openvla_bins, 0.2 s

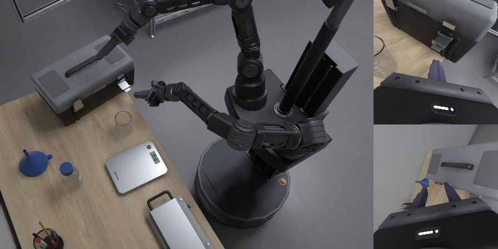R -322 -273 1358, -71 57 41, 16 -43 89, 51. L -225 -134 1603, -79 -1 61, 39 -78 49, 0. Camera 2283, 8 -51 -86

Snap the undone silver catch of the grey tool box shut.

120 130 129 137 120 122 119 113 125 133 128 128 128 0
